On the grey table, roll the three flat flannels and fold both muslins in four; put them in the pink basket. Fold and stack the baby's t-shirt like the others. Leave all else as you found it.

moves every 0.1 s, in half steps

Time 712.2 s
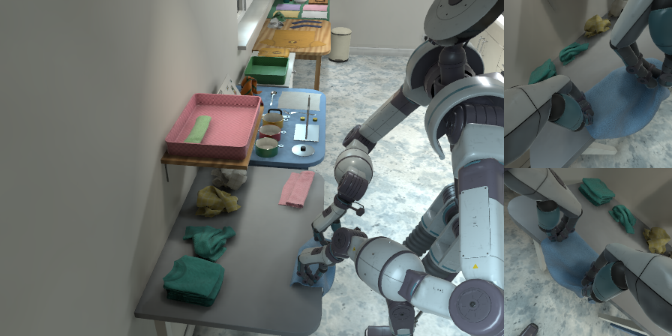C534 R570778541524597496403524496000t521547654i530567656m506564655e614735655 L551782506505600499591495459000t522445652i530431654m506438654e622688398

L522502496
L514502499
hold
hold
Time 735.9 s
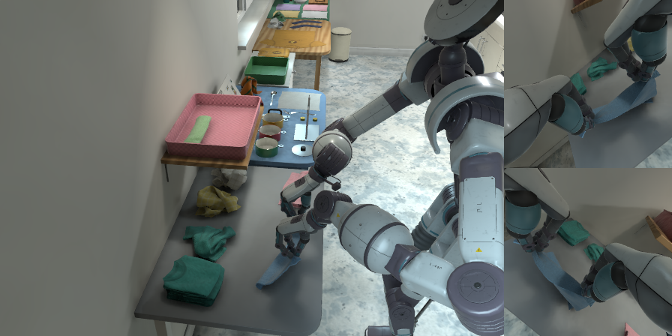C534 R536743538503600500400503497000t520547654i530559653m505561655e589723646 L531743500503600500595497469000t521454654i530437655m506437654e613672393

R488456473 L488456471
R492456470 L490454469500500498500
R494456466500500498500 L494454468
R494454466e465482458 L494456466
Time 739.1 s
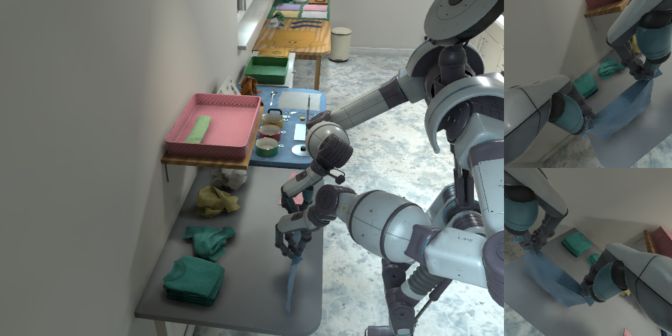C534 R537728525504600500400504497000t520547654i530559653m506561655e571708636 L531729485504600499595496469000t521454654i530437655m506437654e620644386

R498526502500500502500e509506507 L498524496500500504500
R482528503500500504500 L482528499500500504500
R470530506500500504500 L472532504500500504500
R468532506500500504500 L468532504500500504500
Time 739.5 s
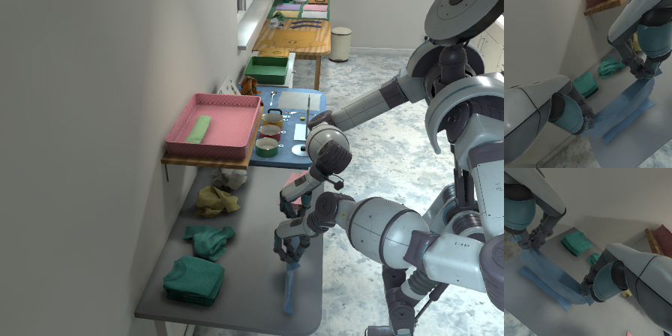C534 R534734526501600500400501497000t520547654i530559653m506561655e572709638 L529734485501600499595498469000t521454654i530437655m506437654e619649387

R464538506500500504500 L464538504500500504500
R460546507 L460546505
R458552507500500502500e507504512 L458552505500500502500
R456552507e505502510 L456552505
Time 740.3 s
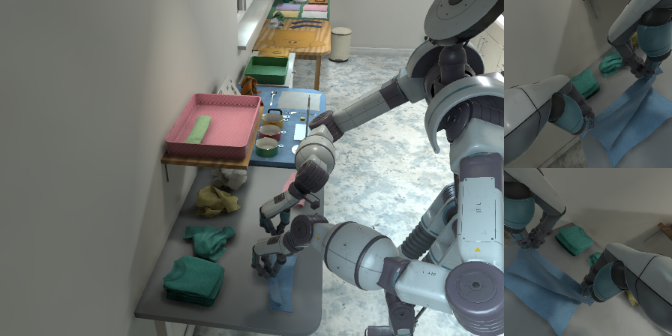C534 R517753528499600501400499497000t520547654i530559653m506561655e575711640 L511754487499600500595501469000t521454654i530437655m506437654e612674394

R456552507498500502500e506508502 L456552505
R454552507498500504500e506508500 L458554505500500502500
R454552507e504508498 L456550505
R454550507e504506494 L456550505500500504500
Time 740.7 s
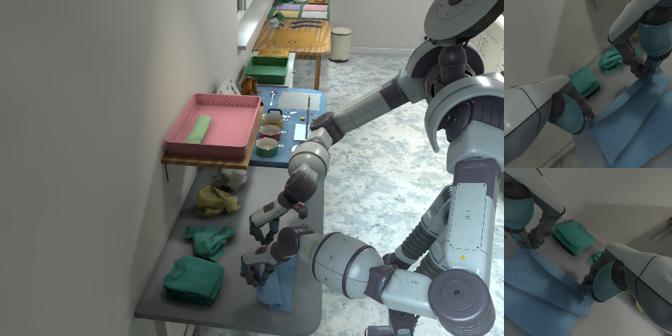C534 R508764529498600501400498497000t520547654i530559653m506561655e575712640 L502764488498600500595502469000t521454654i530437655m506437654e608685400

R456552507500500502500e503508492 L456552507
R458548507e503506492 L458550507
R470542506500500504500e504508494 L468540504500500504500
R478526504498500506500 L480524501500500506500
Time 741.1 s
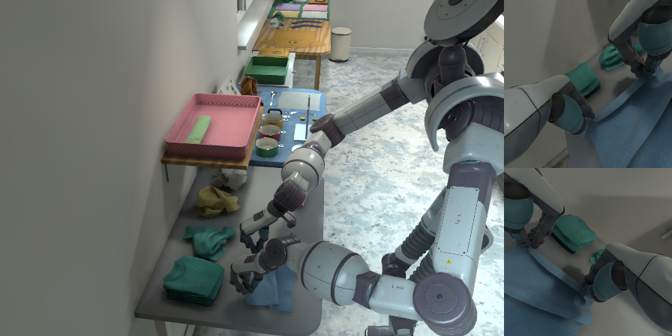C534 R500773531497600501400497497000t520547654i530559653m506561655e576713638 L494774490497600501595503469000t521454654i530437655m506437654e604693406

R486518501498500506500 L488518501500500506500
R490516501500500506500 L490516501500500506500
R494512500
L496504500
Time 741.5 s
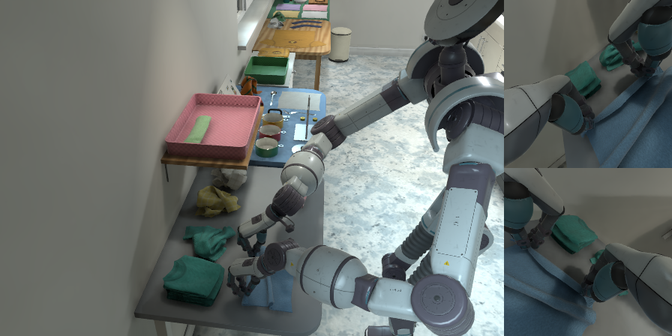C534 R498777531494600501400494497000t520547654i530559653m506561655e576715637 L492777490494600501595506469000t521454654i530437655m506437654e605696408

hold
hold
hold
hold
hold
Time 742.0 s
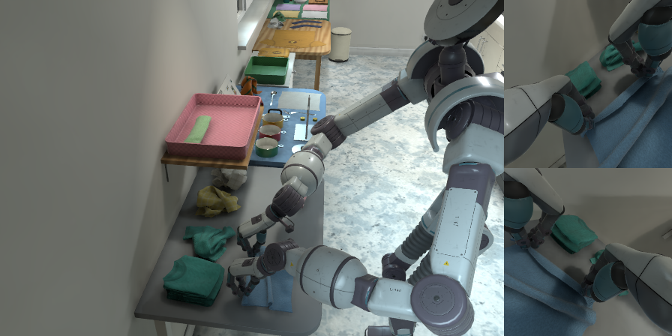C534 R497777531493600501400493497000t520547654i530559653m506561655e576715637 L492777490493600501595507469000t521454654i530437655m506437654e605696408

R512476499500500498500 L514476497
R526450496 L526452496498500496500e506460474
R534434494500500496500 L534434494
R538438493500500494500e489482511 L536436496500500494500
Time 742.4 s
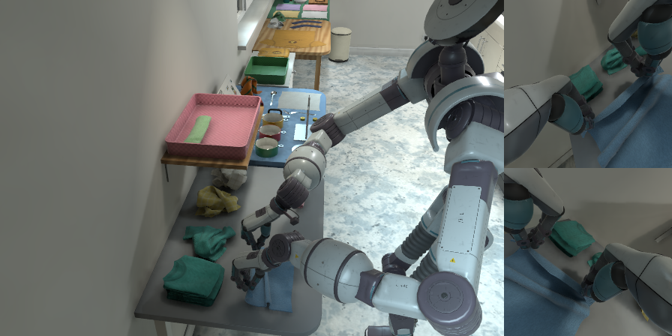C534 R502767530495600501400495497000t520547654i530559653m506561655e576713639 L497768489495600500595505469000t521454654i530437655m506437654e606690404

R536442496500500494500e489484511 L536440496500500494500
R534438496500500494500e488484507 L532436496500500494500
R534438496500500494500e488486503 L534438496500500494500
R534438494500500494500e488484501 L536438496500500494500
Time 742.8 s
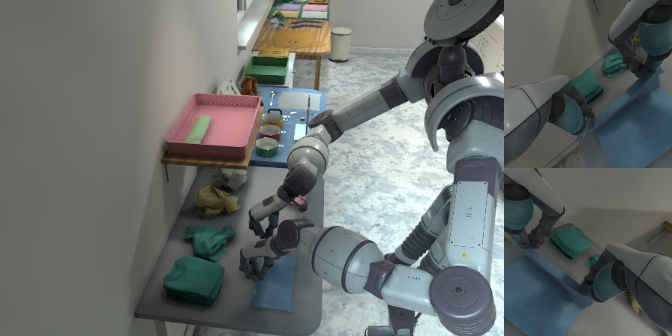C534 R510755529498600500400498497000t520547654i530559653m506561655e574710641 L504755488498600500595502469000t521454654i530437655m506437654e608681398

R540448493 L540448495500500494500
R546456493502500496500 L544454495
R550464493502500496500 L548464493500500496500
R548464493 L548462493
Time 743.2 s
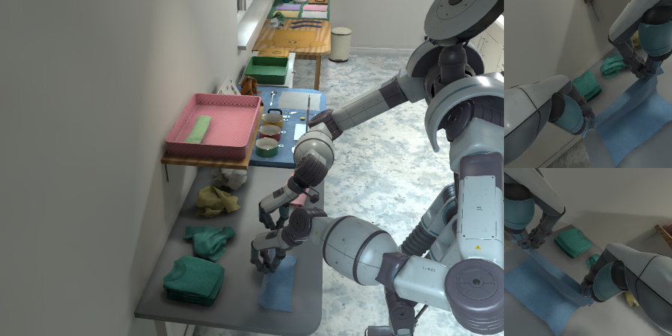C534 R519746528500600500400500497000t520547654i530559653m506561655e573709641 L513746487500600499595500469000t521454654i530437655m506437654e611671393

R548464493e494496496 L548462493
R548464493500500496500e494494494 L550462495500500496500
R548462493e493496492 L548462493
R548460493e495498488 L546462493
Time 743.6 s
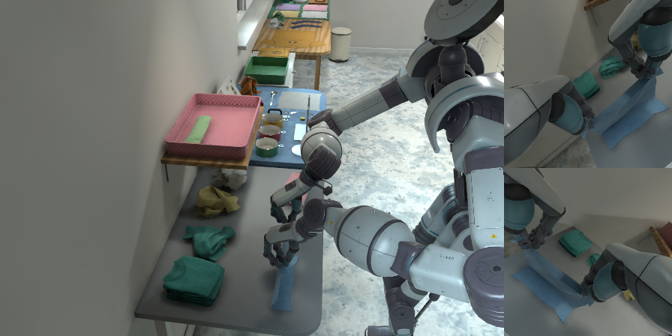C534 R529738527501600499400501497000t520547654i530559653m506561655e573709640 L523738486501600499595498469000t521454654i530437655m506438654e616659389

R548464493502500498500e495500486 L548464493
R547462491e493498484 L548462495500500498500
R547462491e493498482 L548462493500500496500
R546468493500500496500e495500484 L546468495
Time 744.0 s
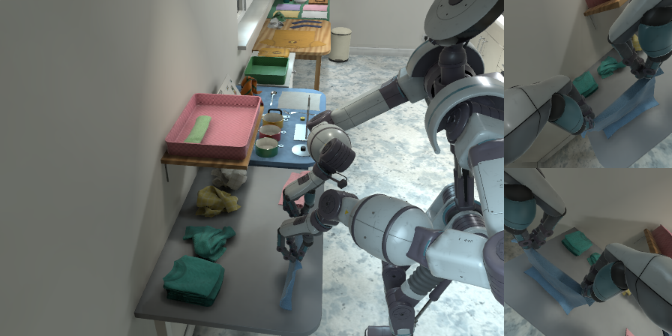C534 R539730525502600500400502497000t520547654i530559653m506561655e572709637 L533731484503600499595497469000t521454654i530437655m506438654e620644386

R528488496 L528486496
R504510500 L506510500
R478524504502500500500 L478524502
R460522505502500502500 L460524505500500502500
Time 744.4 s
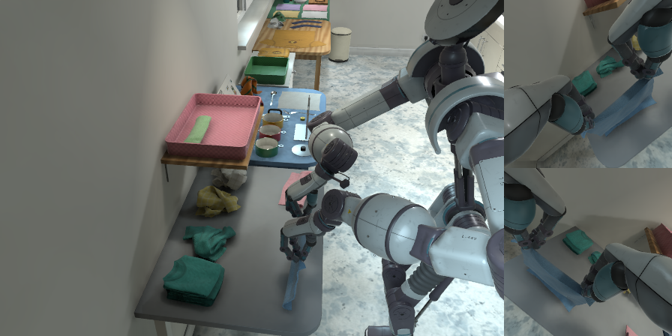C534 R538732525503600500400503497000t520547654i530559653m506561655e572709637 L533732484503600499595497469000t521454654i530437655m506438654e621642386

R452522507 L452522505
R452520507500500504500 L454520507500500504500
R454520507e497492514 L454518507
R454520507500500504500 L454520505500500504500
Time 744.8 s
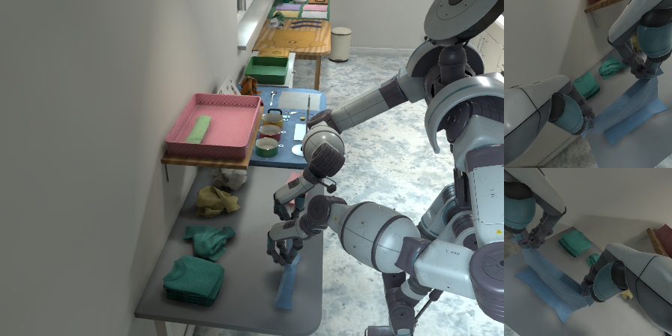C534 R529736527501600501400501497000t520547654i530559653m506561655e572708639 L523737486501600499595499469000t521454654i530437655m506438654e617654388

R454524507 L454526505
R454528507 L454530505
R454532507 L454532505
R454532507498500502500 L454530507
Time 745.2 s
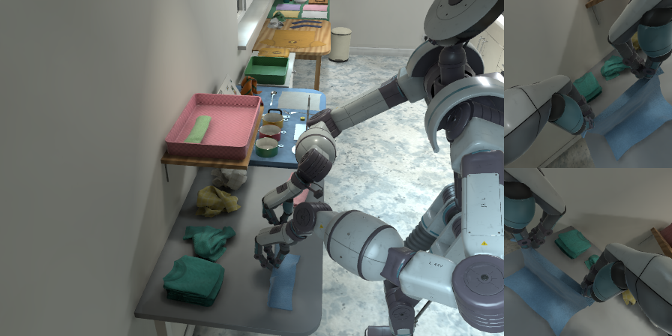C534 R519742528501600501400501497000t520547654i530559653m506561655e572708639 L514743487501600500595499469000t521454654i530437655m506438654e613666391

R455532509e501496508 L454532507
R455530509 L454532507
R455530509 L454532505
R456534507 L456532505
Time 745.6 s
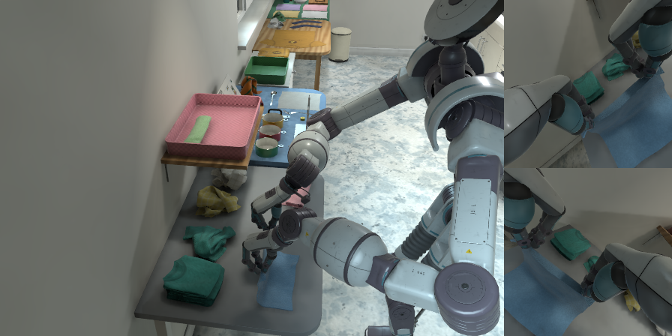C534 R510749529500600501400500497000t520547654i530559653m506561655e572708640 L504749488501600500595499469000t521454654i530437655m506438654e608676396

R460534507 L460534505
R464534506 L466534504e481528519
R468536506 L470538504
R468536504 L468536502
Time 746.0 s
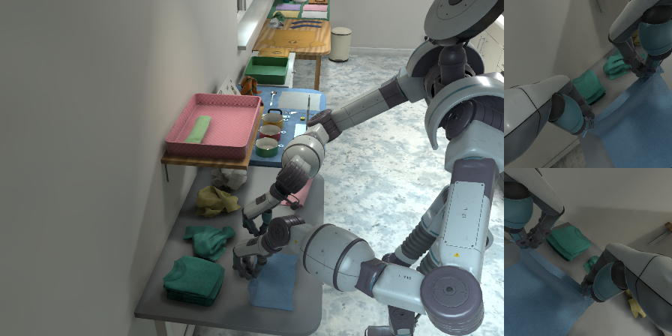C534 R503756530500600501400500497000t520547654i530559653m506561655e572708639 L497756489501600500595499469000t521454654i530437655m506438654e604683401

R468538504e500502496 L468536504
R468538504e498500496 L468536504
R468536504 L468538504
R470534504 L470536504
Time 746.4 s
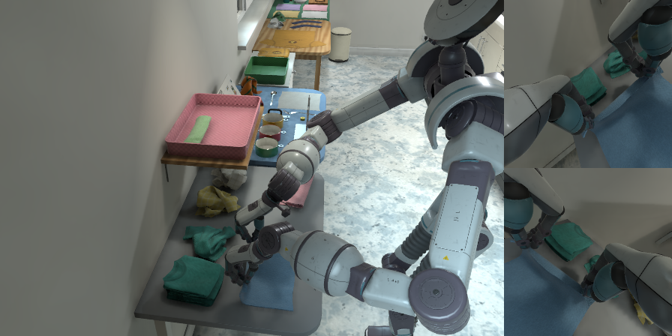C534 R496763531500600501400500497000t520547654i530559653m506561655e572709638 L491764490501600500595499469000t521454654i530437655m506438654e601690406

R476532504 L476530502500500502500
R484528503500500504500 L482528501500500504500
R488528503 L486528501500500504500
R488528503500500504500 L488528503500500504500
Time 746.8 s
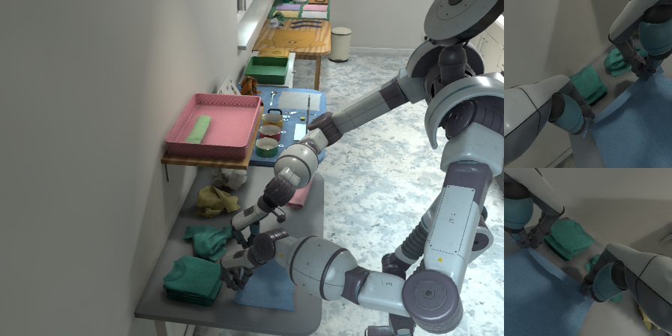C534 R492769532499600501400499497000t520547654i530559653m506561655e573710636 L487770491499600500595501469000t521454654i530437655m506438654e599694409

R486528503500500504500 L486526503500500504500
R486524503500500504500 L486526501500500504500
R490516503
L498506500
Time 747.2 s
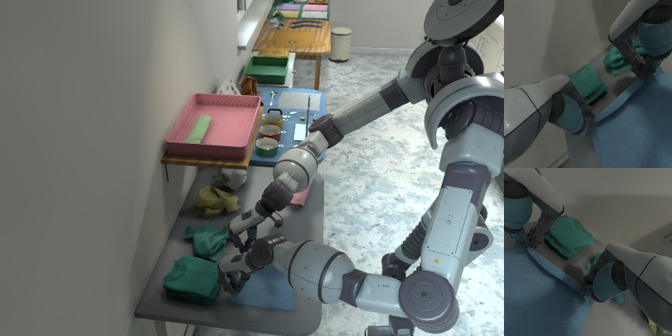C534 R490774532497600501400497497000t520547654i530559653m506561655e574712635 L484774491497600500595503469000t521454654i530437655m506438654e599697411

hold
hold
R508504499500500504500 L508504499500500504500
R512506499500500506500e505504508 L512506499500500506500
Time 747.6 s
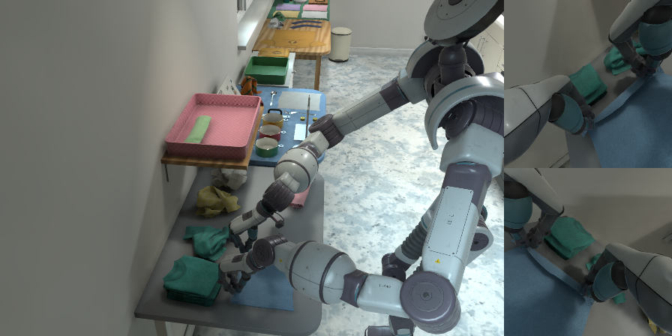C534 R491774532495600501400495497000t520547654i530559653m506561655e574712635 L485774491495600500595504469000t521454654i530437655m506438654e599697411

R518508497501500508500e507506508 L518508497501500508500
R516504497501500508500 L514504497501500508500
R514510499 L514510497
R510514499 L510512499
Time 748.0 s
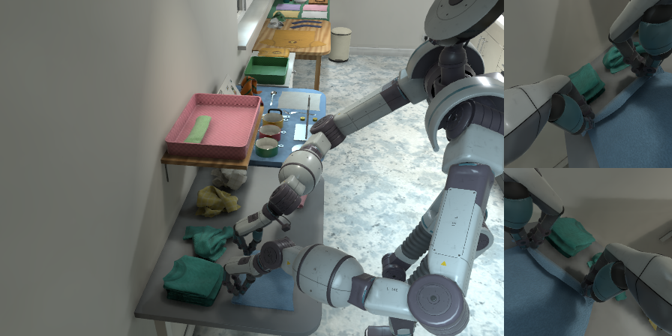C534 R494775532491600501400491497000t520547654i530559653m506561655e576714637 L488776490491600501595508469000t521454654i530437655m506438654e603698409

R506514500500500498500 L508514499500500498500
R506512500 L506512498
R508510499500500498500 L506512498
R508510499 L508510497500500498500
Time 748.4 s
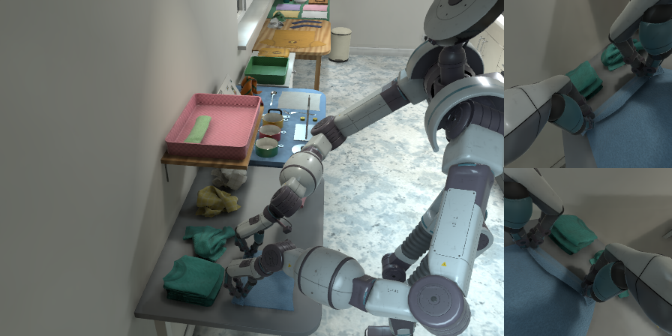C534 R495778531493600501400493497000t520547654i530559653m506561655e577715636 L489779490492600501595507469000t521454654i530437655m506438654e604698409

L506506500
hold
hold
R500502500
hold
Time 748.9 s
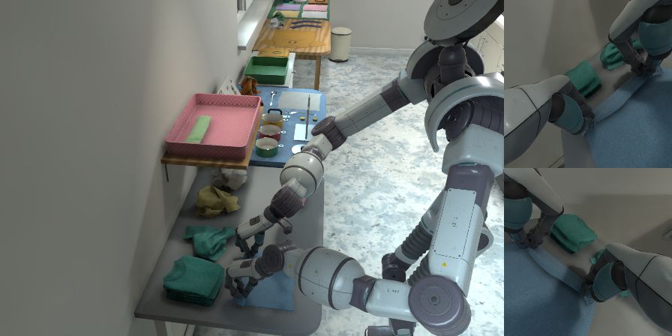C534 R496778531493600501400493497000t520547654i530559653m506561655e577715636 L490779490493600500595507469000t521454654i530437655m506438654e604698409

hold
Ri500501500
Rt502510497m500498499 Lt501490497i500506498m500500499
Rt502503498i500508502m500505500 Lt501497498i500496500m500495500
Rt501496499i500514502m500512500 Lt501504499i500490500m500489501
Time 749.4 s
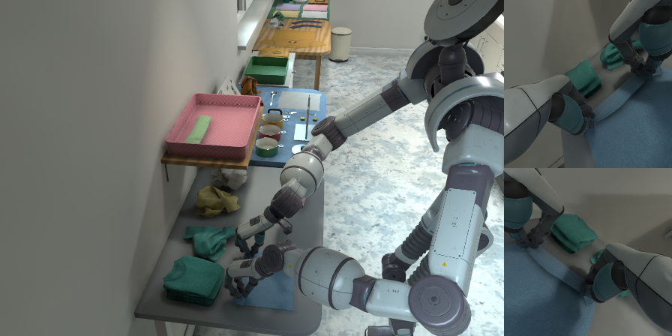C534 R496779531493600501400493497000t520547653i530561654m506564655e577715636 L490779490493600500595507469000t521453653i530436655m506434654e604698409

Rt501494500i500515501m500513500 Lt500506500i500487501m500489501
Ri500508499 Lt500507500i500486500
Ri500505499 Lt500503500i500495499
hold
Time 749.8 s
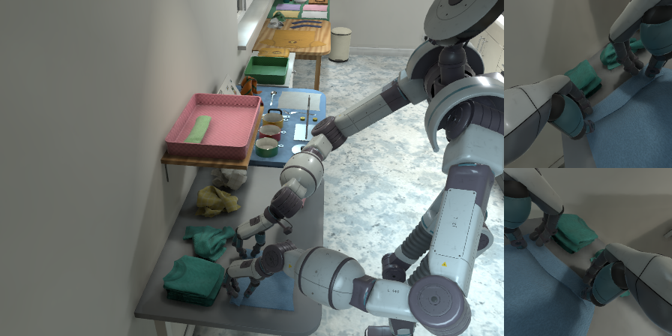C534 R496779531493600501400493497012t521542654i530574654m506575655e577715636 L490779490493600500595507469014t521459653i530424655m506425655e604698409

Ri500502500
hold
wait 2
R498488500500500494500 L498490500500500494500
R496478500499500488500 L494480500499500488500
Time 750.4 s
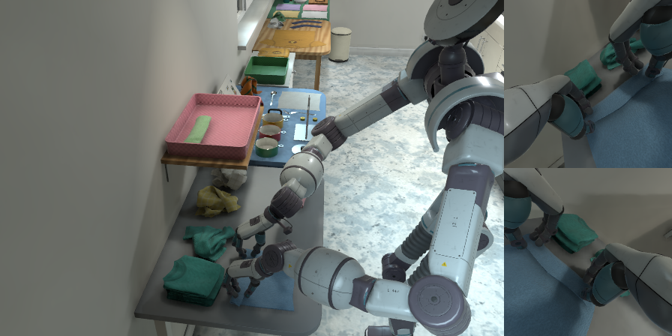C534 R496778531494600501400494497013t521541654i530575654m506575655e577715636 L490779490495600500595505469014t521459653i530425654m506425655e604698409

R488478501499500486500 L486478505499500488500
R484490503497500486500 L487490511497500486500
R482494503497500486500 L485496515497500486500
R482492503497500488500e484482495 L483492517499500488500
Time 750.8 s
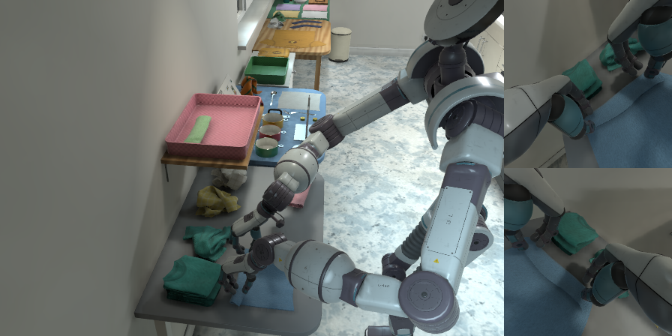C534 R493775532504600500400504497013t521541654i530575654m506575655e574712635 L488776492504600499595496469014t521459653i530425654m506425655e598697412

hold
R496498500500500498500
hold
L500498500500500500500
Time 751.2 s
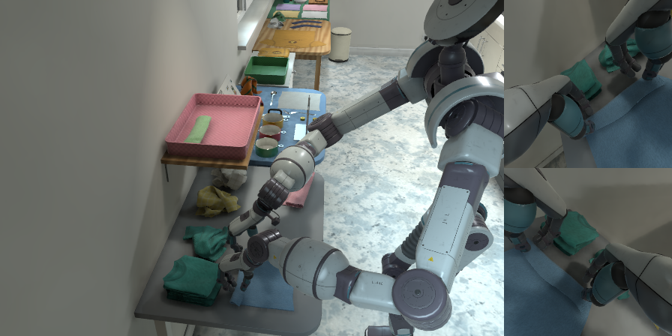C534 R492775532507600499400507497013t521541654i530575654m506575655e572711635 L487775493507600499595493469014t521459653i530425654m506425655e596698413

hold
hold
R500502502500502500500 L496502502500502500500
R500502502500504500500 L494502504500504500500
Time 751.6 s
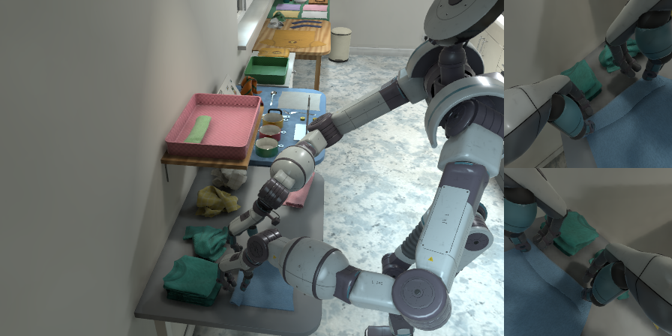C534 R492775532507600499400507497013t521541654i530575654m506575655e573711635 L486775493507600499595493469014t521459653i530425654m506425655e595698413

R500504502500504498500 L494504504500504498500
R498508502500502496500 L496508502500502496500
R496512502500500494500 L498512500500500494500
R496512500 L498514500
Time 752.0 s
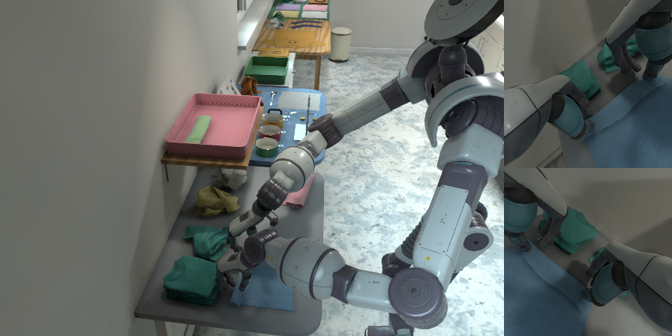C534 R492776533509600499400509499013t521541654i530575654m506575655e573711634 L486777494509600499594491467014t521459653i530425654m506425655e594698415

R498512500500500496500 L498514500498500498500
R500514500 L500514500498500498500
R500516502 L500514500
R498514500 L498514500500500498500e494498502
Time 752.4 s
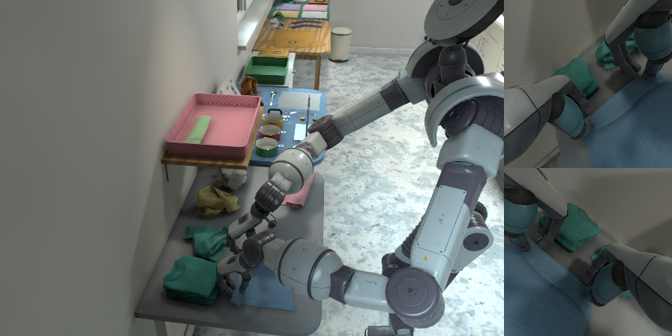C534 R492779532511599499401511499013t521541654i530575654m506575655e573712633 L486779494511599498594489467014t521459653i530425654m506425655e593700416

R498514500498500498500 L498514500
R500514500 L498512500500500498500
R500510502 L502512500
hold
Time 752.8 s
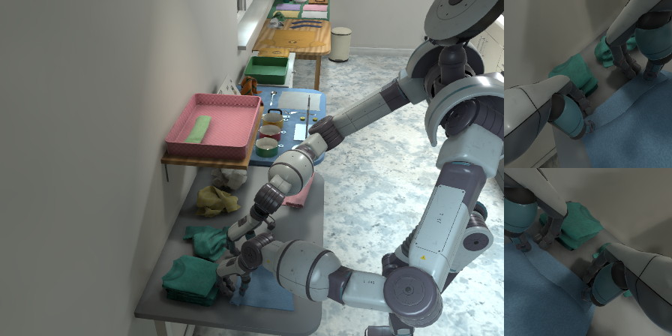C534 R492781532512599498401512499013t521541654i530575654m506575655e574713632 L485782494512599498594488467014t521459653i530425654m506425654e592700417

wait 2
Rt500503500i500499500m500498500 Lt500499500i500501500m500501500
Rt500507500i500496501m500495500 Lt500496500i500504500m500505500
Ri500496500m500495500
Rt500506500i500494500m500494500 Lt500496500i500505500m500505500
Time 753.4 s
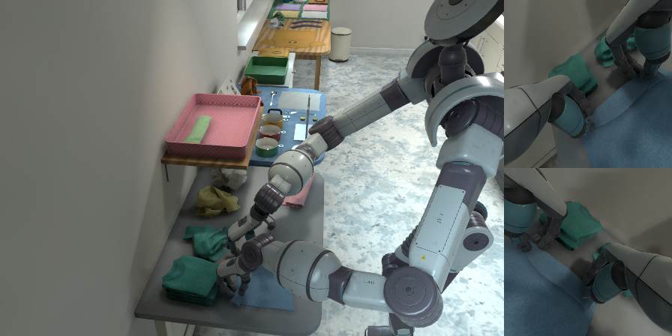C534 R492781533512599498401512499005t521546654i530572655m506571655e574713632 L485782494512599498594488467008t521457653i530428655m506429654e592700417

Rt500506500i500493500m500494500 Lt500495500i500505500m500505500
Rt500506500m500494500 Lt500495500i500505500m500505500
Rt500507499i500493499m500494499 Lt500494500i500506500m500505500
Rt500504499i500495499m500498499 Lt500498499i500507499m500506499
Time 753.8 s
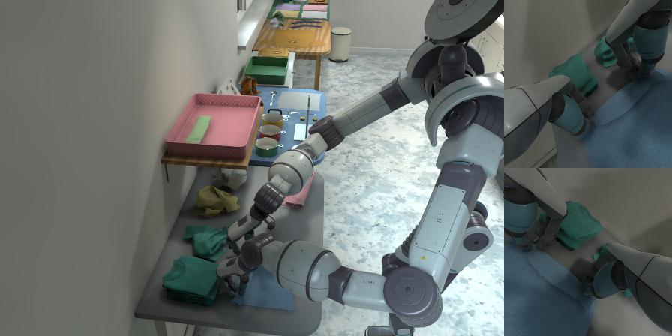C534 R492781533512599498401512499000t521551654i530566656m505565655e574713632 L485782494512599498594488467003t521456654i530432655m506434655e592700417

Rt501507497i500494498m500497498 Li500508499m500506500
Rt501511496i500492497m501496498 Lt500492498i500504499m500502499
Lt501487497i500505498m500501498
Lt501485497i499505498m500502498
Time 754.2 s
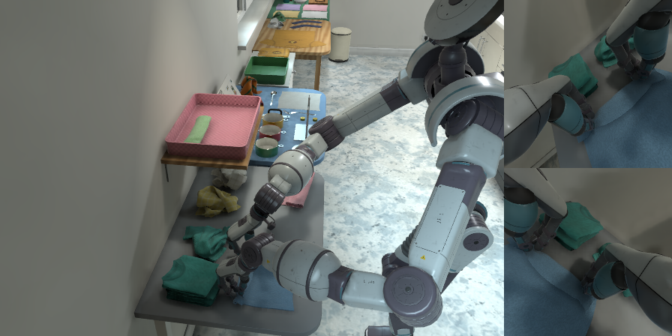C534 R492781533512599498401512499000t521552654i531564655m506564655e574713632 L485782494512599498594488467000t521454654i530436655m506436655e592700417

Lt501488497i499505498
hold
Lt501489497i500507498m500503499
hold
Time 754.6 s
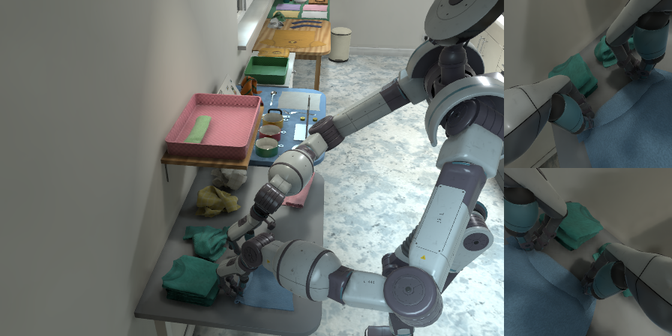C534 R492781533512599498401512499000t521552654i531564655m506564655e574713632 L485782494512599498594488467000t521452654i530435655m506437654e592700417

hold
Lt501489497i500507497
hold
R500500500502500502500 L500504500500500502500m501503499
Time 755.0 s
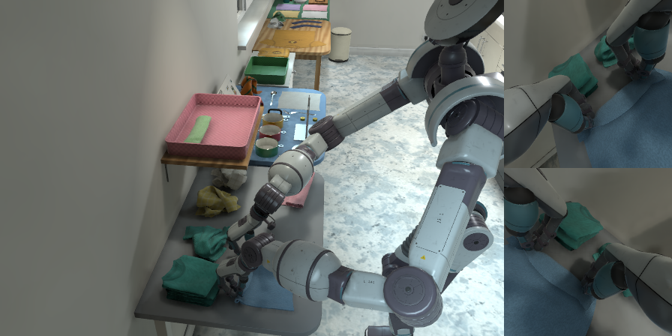C534 R492781533512599498401512499000t521552654i531564655m506564655e574713632 L485782494512599498594488467000t521451654i530436655m506437654e592700417

R502494500503500510500 L504498500503500510500
R506488498503500518500 L506492498503500518500
R510486497504500522500 L510488497504500524500i499506498
R510486497504500526500e509506515 L510486497504500526500
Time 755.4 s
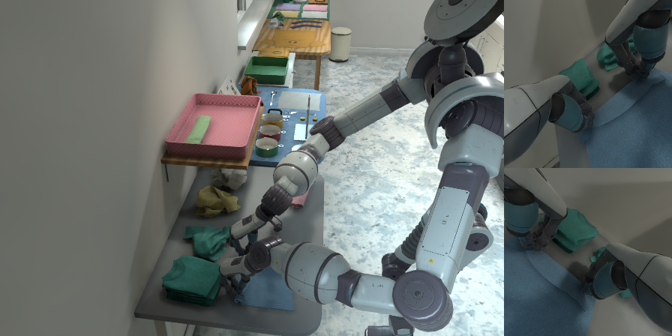C534 R492779532500600500400500499000t521552654i531564655m506564655e575714634 L486780494499600500594501467000t520448653i530437654m506438654e597699414

R512488499506500530500 L512486497504500530500
R514488499506500532500 L514488497504500532500t502492497
R516490497506500534500 L518488497506502534500
R516488497506500534500 L518488497506502536500
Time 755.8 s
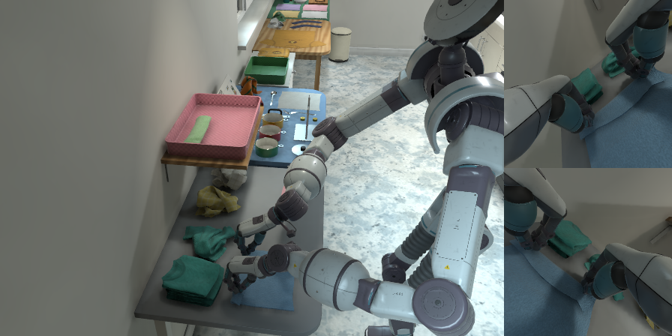C534 R494776532477597504403477499000t521552654i531564655m506564655e578716637 L488777493478597504592522467000t520449653i530437655m506438654e607701410

R518490495506498534500e516514505 L518490499506500536500
R518490497506500534500e516512505 L518492499504500536500
R518494497506500532500 L518492497504500532500t502496499i500502499m499499500
R520498497504500528500 L520498497504500528500
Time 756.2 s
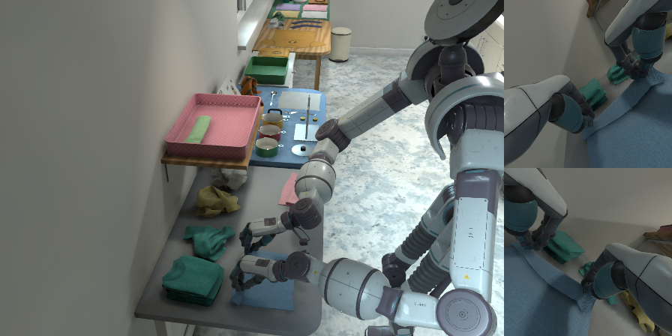C534 R497774532456590507410456497000t521552654i531564655m506564654e582719638 L490774493457590507584543468000t520449653i530436655m506438654e623710411

R520500495504500526500 L520498497504500526500t502498500i500500499m500498500
R520500497506500524500 L522500496504500526500m500499500
R520502497506500522500 L522502496504500524500
R522504496503500520500e510512495 L524506496503498520500t501498499
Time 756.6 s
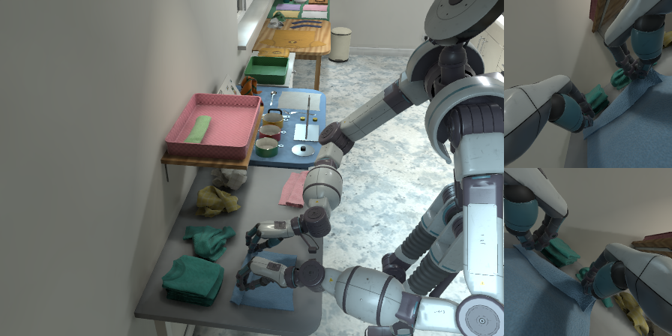C534 R500773531442581509418443495000t521552654i531564655m506563654e585723637 L494774493443581510576557469000t520449653i530435654m506436654e639721419

R522506496503500518500e508510495 L522504496503498518500i500502500
R520504497503500516500 L522504494501500516500
R514504497503500510500 L516504495501500512500t501498499
hold
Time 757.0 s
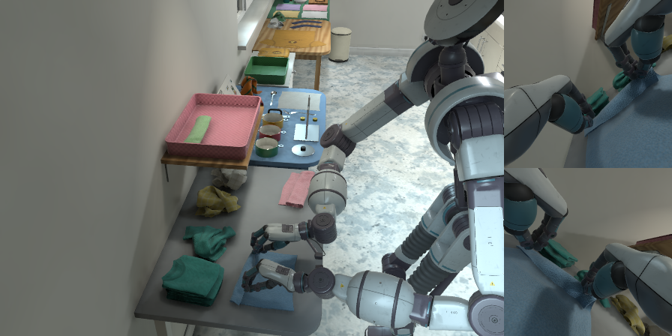C534 R504773530435575511424435494000t521552654i531564655m506563654e587725637 L497774492435575511570565471000t520449653i531435655m506436654e652730428

hold
Lt501497499
hold
hold
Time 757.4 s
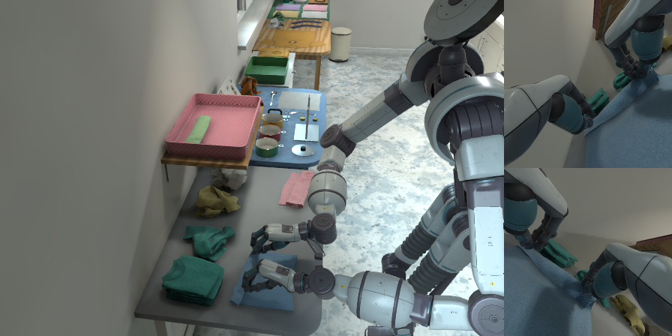C534 R503774530435575511424435494000t521552654i531564655m506563654e587725636 L497774492435575511570565471000t520449653i531435655m506436654e653731430

R492498503500502494500 L490496503500500494500
R482498503497502486500 L480494505497500486500t501500500i500500499m500499500e438456444
R474496504497500482500 L472492504497500482500t501506500i500493500m500493500e419442433
R474498504497498482500 L476498502497500480500t501511500i500489500m500492499e422438439
